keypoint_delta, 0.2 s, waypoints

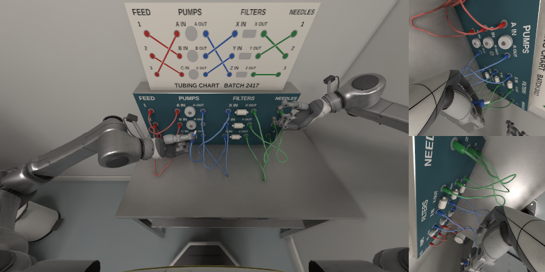R 258 303 405, -100 0 9, 0 100 0, 17, tips 16 27 122, 18 74 124, 7 47 80, -11 44 71. L -34 350 324, 97 -9 22, 2 -89 -45, 2, tips 18 -38 121, 18 -64 124, 7 -49 68, -11 -47 60. Base. Head 0 46. Camera 684, 0 72 69, 100 0 0

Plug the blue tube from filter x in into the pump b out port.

R500500499501504501501495501t500500500i500500499m499500500r500500500 L500499501500506500500498496t501490497i502513494m500500500r500501500 B500500500 E498499
